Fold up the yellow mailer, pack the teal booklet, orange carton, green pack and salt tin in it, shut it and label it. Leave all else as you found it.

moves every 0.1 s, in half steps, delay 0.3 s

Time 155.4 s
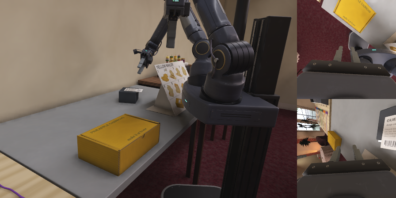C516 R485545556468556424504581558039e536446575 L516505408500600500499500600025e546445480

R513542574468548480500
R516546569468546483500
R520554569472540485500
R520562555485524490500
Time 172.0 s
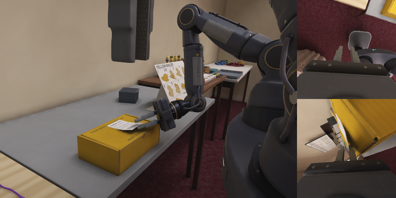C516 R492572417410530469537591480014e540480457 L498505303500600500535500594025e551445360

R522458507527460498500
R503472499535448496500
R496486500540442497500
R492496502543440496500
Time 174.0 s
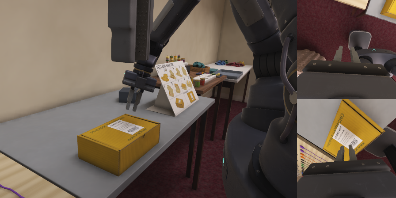C516 R486561424477597489597524508014e540449393 L498505303500600500535500594025e551445360

R492526497504548482500
R497520501502528489500
hold
R503498499499502502500
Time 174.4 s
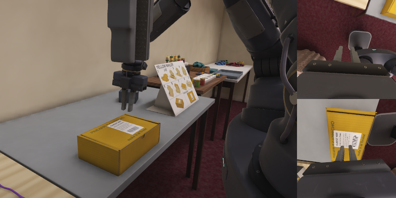C516 R483562424493600501593507463014e533462376 L498505302500600500535500594025e551445360

hold
hold
hold
R502530501
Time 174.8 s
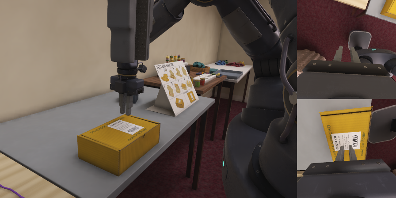C516 R482565424498600502587503451014e531466375 L498505302500600500535500594025e551445360

R502560504
R504568505
R502552504
R503530502500502500500
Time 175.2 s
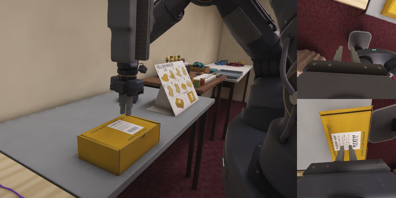C516 R482567424497600502587503452014e530467375 L498505302500600500535500594025e551445360

hold
R503494499e500502496
R503482499500500500540e504496493
R503478499500500500540e508490495
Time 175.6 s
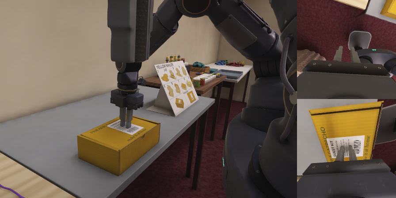C516 R482578424498600502587503451014e526472377 L498505302500600500535500594025e551445360

R503482499500500500540e506492499
R502494501500500500540
R500506500500500500536
R502520501
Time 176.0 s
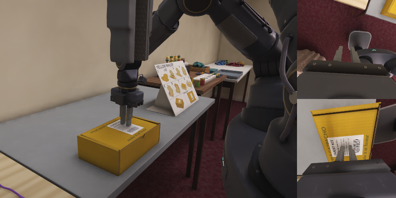C516 R482575424498600502587503451019e527471376 L498505302500600500535500594025e551445360

R503524499
R503516499
hold
hold
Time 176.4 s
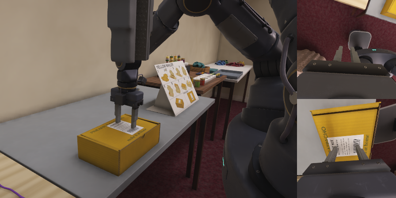C516 R482577424498600502587502451066e526472377 L498505302500600500535500594025e551445360

R503476499
R504442498500500500506e521472489
R507406497e536454484
R512398496e541446490
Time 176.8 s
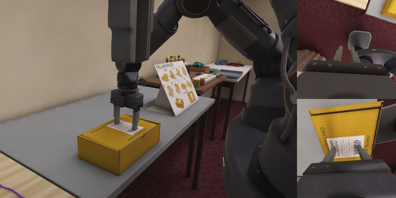C516 R482578424498600502587503451069e526472377 L498505302500600500535500594025e551445360

R511434497e532448517
R506478501e519454545
Re513460558
Re512464560
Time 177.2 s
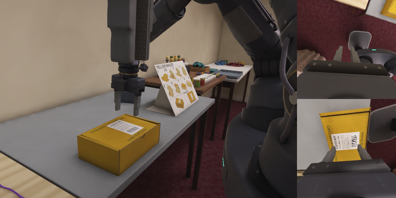C516 R483561424497600502587503451076e533463375 L498505302500600500535500594025e551445360

Re512470560
R504494498500500500519e515470559
R516462493e536458541
R533424488499500502535
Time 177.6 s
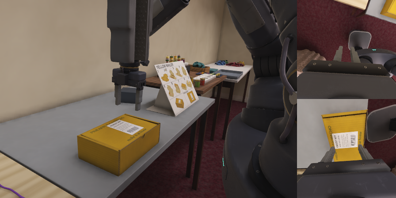C516 R484559424498600502587503451075e536454386 L498505303500600500535500594025e551445360

R540414485
R536432487
R523462493
R509486496
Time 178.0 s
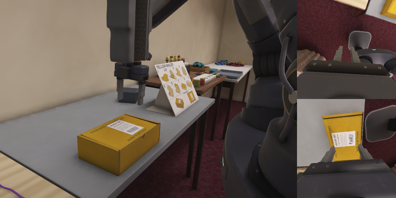C516 R487551423497600501587503451075e545445394 L498505303500600500535500594025e551445360

R503498499
hold
hold
hold
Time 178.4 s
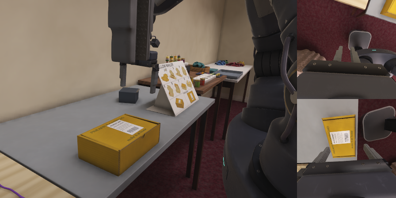C516 R492541421497600501587503451110e553439393 L498505303500600500535500594025e551445360

hold
hold
hold
hold
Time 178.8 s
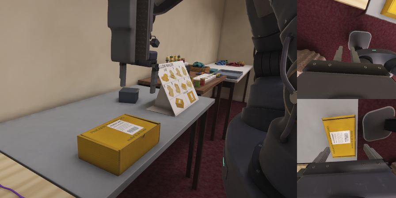C516 R492541421497600501587503451110e553439393 L498505303500600500535500594025e551445360

hold
hold
hold
hold
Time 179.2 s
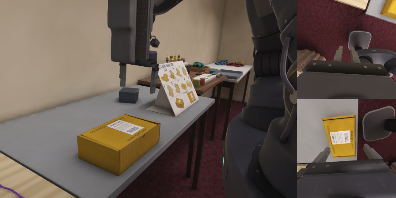C516 R492541421497600501587503451110e553439393 L498505303500600500535500594025e551445360

done
